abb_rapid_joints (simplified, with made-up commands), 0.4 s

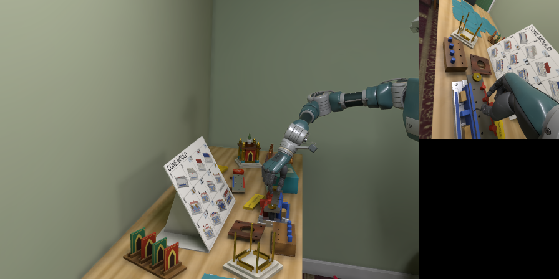R joints 75 39 -97 97 -127 44 -141, 576 -31 107, 0 0 -100, 82 57 0, 11, tips 15 29 125, 15 65 125, 6 43 74, -10 40 66, -22 39 59. Torso joints 761. Base. Camera 878 1292 617, -4 -97 -24, -100 3 3
MoveAbsJ [75.2,38.5,-97.0,97.1,-127.0,43.8,-141.4], v10, fine, tool0;
g_MoveTo 10.5;
Set_thumb [15.0,28.6,124.6];
Set_index [14.9,65.4,125.2];
Set_middle [6.5,43.0,74.1];
Set_ring [-10.0,40.2,66.0];
Set_little [-21.5,39.4,59.3];
Set_torso [760.9];
Set_base [0.0,0.0,0.0];

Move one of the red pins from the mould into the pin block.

MoveAbsJ [76.3,47.1,-98.3,98.0,-119.7,39.3,-151.8], v200, fine, tool0;
g_MoveTo 10.9;
Set_thumb [15.4,28.4,124.5];
Set_index [15.1,65.0,125.1];
Set_middle [6.4,43.4,74.0];
Set_ring [-9.8,40.1,65.3];
Set_little [-21.0,39.4,59.0];
